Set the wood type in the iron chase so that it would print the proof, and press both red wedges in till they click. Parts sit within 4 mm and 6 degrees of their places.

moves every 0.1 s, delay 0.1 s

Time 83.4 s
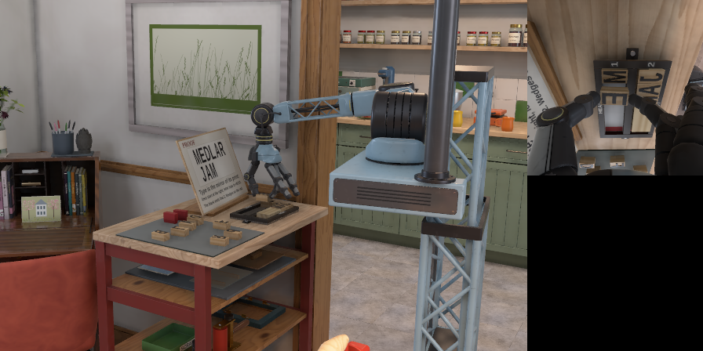C512 R502640823501600498584498446047t500463676i530616664m500533678r470619662e609554788

R501500500
R500500500
hold
hold
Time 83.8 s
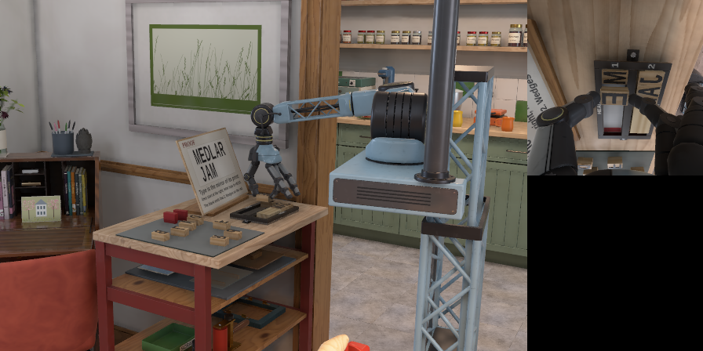C512 R502640823501600499585498447047t500463676i530616664m500533678r470619662e609553788

R500503499499499498500
R499507498498499497500
R498509499498499497500
R499509500
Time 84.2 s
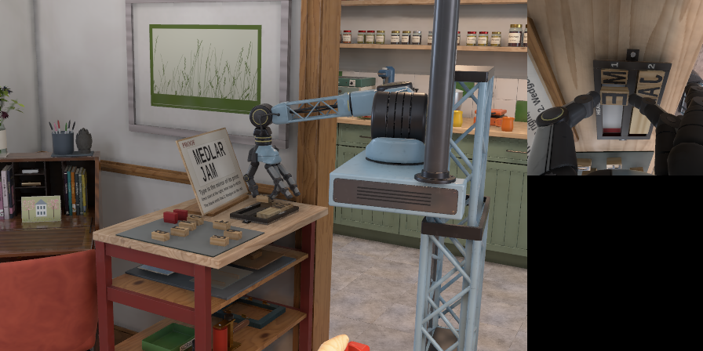C512 R502642823504600498585496447047t500463676i530616664m500533678r470619662e608554788

R500507500
R500506499
R499503500
R499502501
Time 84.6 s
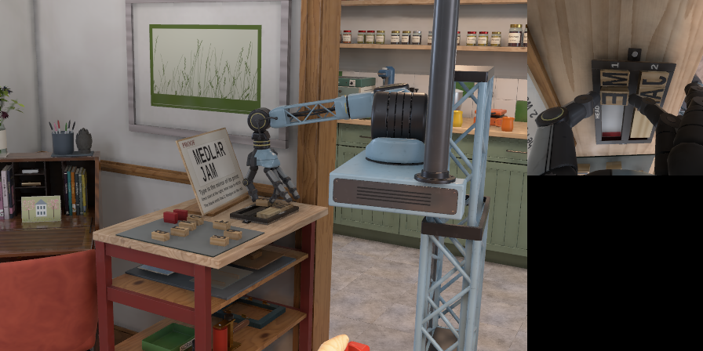C512 R501645823505600497585494448047t500463676i530616664m500533678r470619662e606555788

R499501501
hold
R500502501501500501500
R502502501501500502500
